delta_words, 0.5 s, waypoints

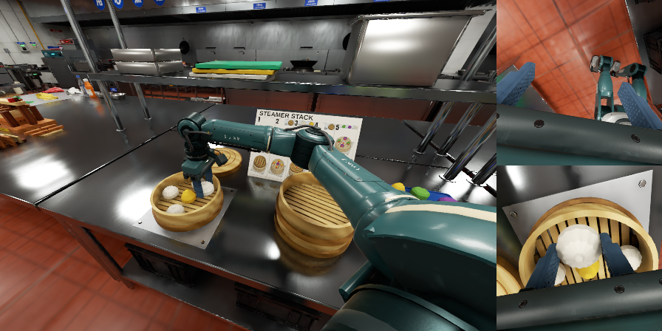R -141 373 422, 1 100 -1, -29 0 -96, 53. L -523 76 -11, 0 100 0, 85 0 53, 110. Base. Head -32 34. Camera 1284, 0 56 83, 100 0 0

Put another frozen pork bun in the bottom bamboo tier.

R left 3 down 14 away 1 tipaway 0 close 10 L right 0 B500500500
